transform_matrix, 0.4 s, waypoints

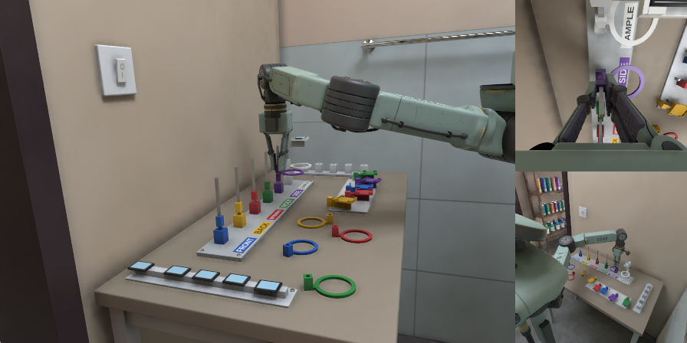R 779 -59 95, 0 -1 -100, -100 -6 0, 13. Base. Camera 364 935 324, 42 -88 -22, -90 -42 -5
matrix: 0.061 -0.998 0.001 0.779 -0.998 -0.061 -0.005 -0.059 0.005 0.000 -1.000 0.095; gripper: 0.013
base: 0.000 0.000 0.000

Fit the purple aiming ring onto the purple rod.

matrix: 0.060 -0.998 -0.003 0.779 -0.998 -0.060 -0.003 -0.059 0.003 0.003 -1.000 0.087; gripper: 0.000
base: -0.001 0.000 0.000
